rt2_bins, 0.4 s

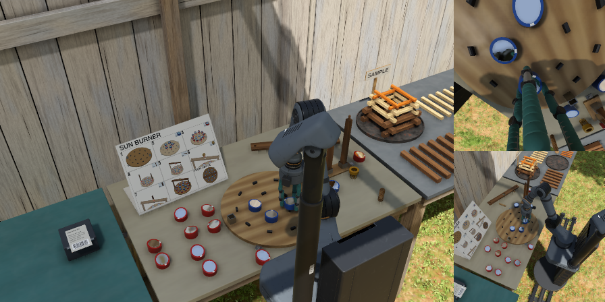R 452 -151 60, 0 0 -100, 100 8 0, 52. Base. Camera -670 672 1409, 71 -35 -62, -47 -88 -4

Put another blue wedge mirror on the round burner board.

0 128 128 127 128 128 128 162 128 128 128
